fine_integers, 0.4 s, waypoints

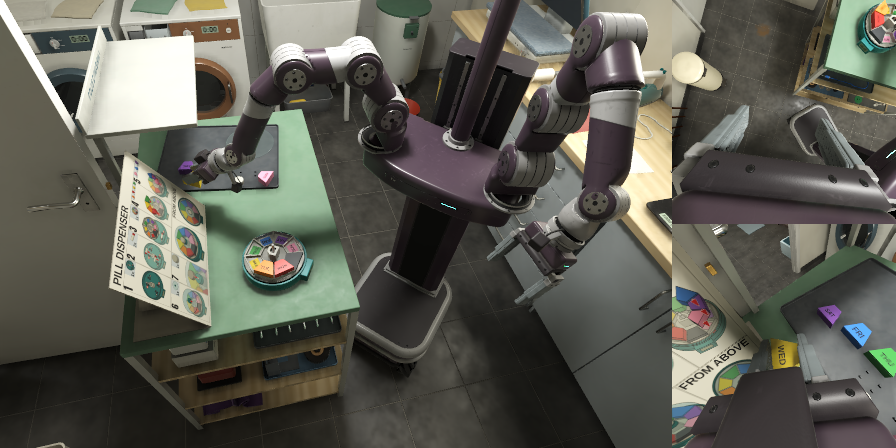R 395 -635 129, 22 -76 -61, -96 -27 -1, 37. L 350 258 308, 33 -28 -90, -64 -77 1, 94. Base. Camera 912 165 1009, -54 -30 -79, -54 84 4
39471,-63454,12906,19291,-14671,9650,3702,35009,25821,30793,27467,-9836,6207,9400,0,0,0

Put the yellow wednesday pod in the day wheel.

41666,-48845,12531,16019,-17284,7891,37,35018,25876,30781,27442,-9828,6216,9400,-8,-2,-1
